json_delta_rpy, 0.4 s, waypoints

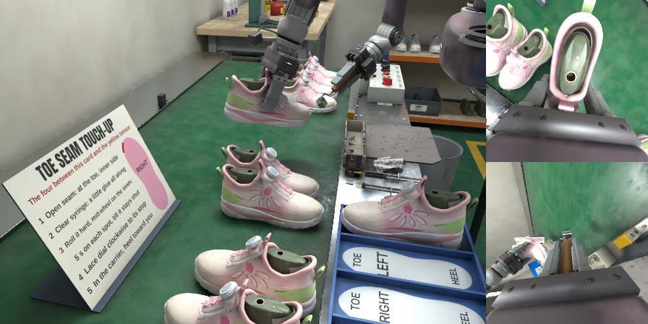R 414 -233 128, 49 63 -60, -37 -47 -80, 22. L 524 93 167, 28 25 -93, 67 -74 0, 64. Base. Camera 149 1017 512, 38 -81 -46, -91 -42 0

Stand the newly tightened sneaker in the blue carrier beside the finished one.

{"right": {"position": {"x": -0.5, "y": -0.1, "z": 0.6}, "rotation": {"roll": 0.0, "pitch": -0.1, "yaw": 0.0}, "grip": 0.13}, "left": {"position": {"x": -82.8, "y": 61.4, "z": 36.8}, "rotation": {"roll": 0.3, "pitch": 0.0, "yaw": 27.3}, "grip": 0.59}, "base": {"forward": 0.2, "left": 0.1, "turn_left": 0.0}}
